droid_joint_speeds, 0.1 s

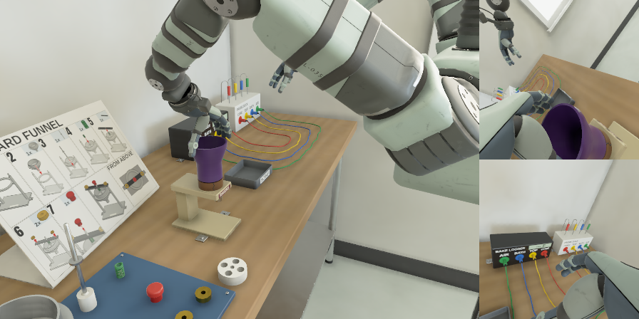R joints 161 12 13 121 25 6 49, 541 -207 1072, 35 36 -86, 72 -70 0, 72, tips 13 -3 105, 20 81 106, 5 82 105, -9 34 56. L joints 141 33 24 98 4 -48 -91, 490 164 1016, 0 -1 -100, -5 100 -1, 81, tips 12 22 97, 18 -101 96, 3 -102 98, -11 -102 95. Torso joints 714. Base. Camera 23 684 1289, 55 -73 -40, -81 -59 -3

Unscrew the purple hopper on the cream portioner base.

[0.01, 0.00, 0.00, 0.01, 0.00, 0.00, 0.01, 0.11, 0.000, 0.000, 0.000, 0.000, 0.000, 0.000, 0.000, 0.000, 0.000, 0.000, 0.000, 0.000, -0.49, -0.68, -0.18, -1.03, -0.67, -1.63, -1.32, 0.00, -0.007, -0.014, 0.006, 0.000, 0.000, 0.000, 0.000, 0.010, 0.005, 0.000, 0.010, 0.010, 0.000, 0.000, 0.000, 0.00]
